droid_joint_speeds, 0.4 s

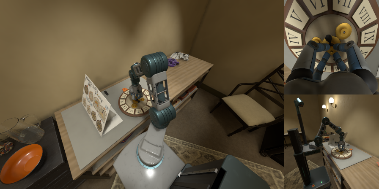R joints 63 -51 19 118 0 42 -40, 469 -219 894, 0 0 -100, 88 48 0, 20, tips 0 -20 157, 20 0 157, 0 19 157, -19 0 157. Torso joints 589. Base. Head -41 48. Camera 0 112 1565, 51 -44 -74, -65 -76 0

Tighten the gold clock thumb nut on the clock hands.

[-0.19, 0.24, -0.07, 0.10, 0.01, -0.04, 1.46, 0.97, 0.000, 0.000, 0.000, 0.000, 0.000, 0.000, 0.000, 0.000, 0.000, 0.000, 0.000, 0.000, 0.000, 0.000, 0.000, 0.000, 0.00, 0.00]
